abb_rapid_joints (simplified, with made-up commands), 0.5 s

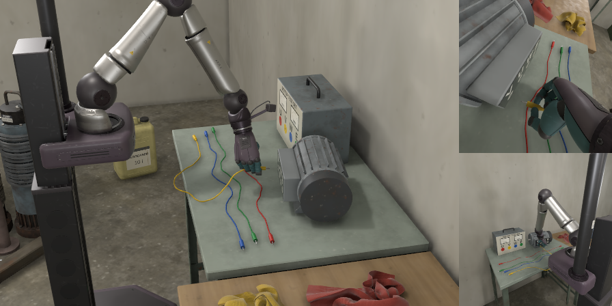R joints -16 48 -19 107 -29 21 137, 532 -61 62, 31 22 -92, -16 -95 -28, 0, tips 18 35 106, 19 55 108, 6 45 62, -10 43 55, -22 42 51. Torso joints 754. Base. Camera 140 -1697 1010, 16 87 -46, 98 -19 -2
MoveAbsJ [-15.6,47.7,-18.6,107.2,-28.7,21.3,137.0], v10, fine, tool0;
g_MoveTo 0.5;
Set_thumb [17.8,34.7,106.2];
Set_index [18.7,55.0,107.9];
Set_middle [6.5,45.4,62.2];
Set_ring [-10.1,43.4,55.3];
Set_little [-22.4,42.2,50.6];
Set_torso [754.5];
Set_base [0.0,0.0,0.0];

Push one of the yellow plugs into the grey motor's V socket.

MoveAbsJ [-15.8,48.1,-19.1,106.6,-28.7,20.9,137.5], v10, fine, tool0;
g_MoveTo 0.1;
Set_thumb [19.0,46.9,100.0];
Set_index [21.7,42.0,99.8];
Set_middle [6.5,44.9,61.5];
Set_ring [-10.6,43.7,54.7];
Set_little [-21.5,41.8,50.5];
